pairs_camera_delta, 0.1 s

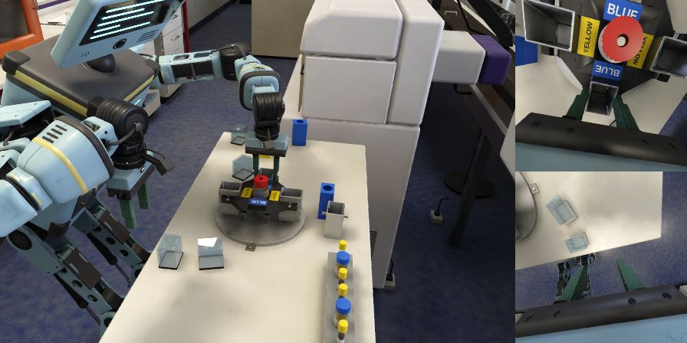R -246 84 879, -2 85 52, -19 51 -84, 55. L 24 8 1218, -1 86 51, -98 -10 15, 43. Base. Camera 727, 1 -86 -52

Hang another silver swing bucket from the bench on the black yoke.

R: position x=+0 y=+0 z=+0 | L: position x=+0 y=+1 z=+0 rotation rx=+0.1 ry=+0.0 rz=+0.1 grip=+12 | base forward=+0 left=+0 turn_left=+0.0
